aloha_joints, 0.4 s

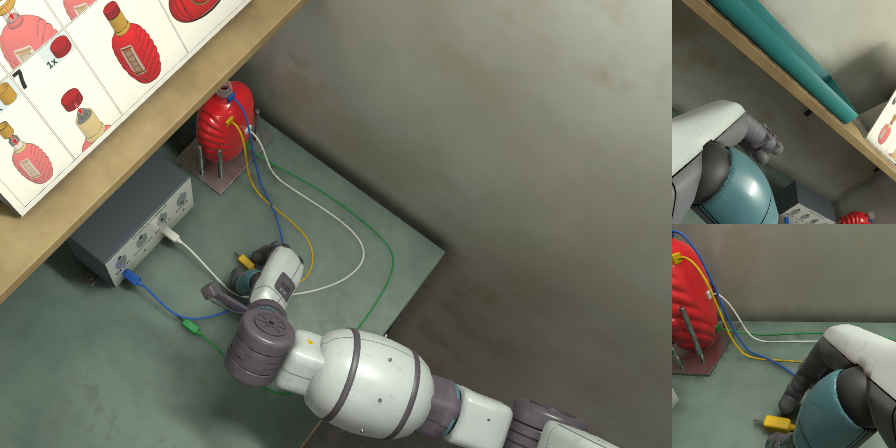R joints 6 19 -3 106 -29 -95 124, 554 -477 826, 52 -22 -83, -39 -92 0, 12, tips 21 35 153, 23 81 155, 9 54 93. L joints 27 30 -21 118 67 -52 63, 603 3 1154, -10 -96 -27, -99 7 11, 119, tips 21 13 152, 30 -130 154, 6 -130 154. Torso joints 569. Camera 385 -58 2073, 5 -40 -91, -92 -37 12
[0.473, 0.529, -0.361, 2.066, 1.171, -0.909, 1.098, 1.00, 0.021, 0.013, 0.152, 0.030, -0.130, 0.154, 0.006, -0.130, 0.154, 0.104, 0.325, -0.047, 1.853, -0.514, -1.656, 2.173, 0.10, 0.021, 0.035, 0.153, 0.023, 0.081, 0.155, 0.009, 0.054, 0.093, 0.569]

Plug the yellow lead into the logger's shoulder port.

[0.476, 0.528, -0.361, 2.064, 1.172, -0.910, 1.097, 1.00, 0.021, 0.013, 0.152, 0.030, -0.130, 0.154, 0.006, -0.130, 0.154, 0.110, 0.328, -0.056, 1.827, -0.515, -1.645, 2.193, 0.10, 0.021, 0.035, 0.153, 0.023, 0.082, 0.154, 0.009, 0.054, 0.093, 0.569]
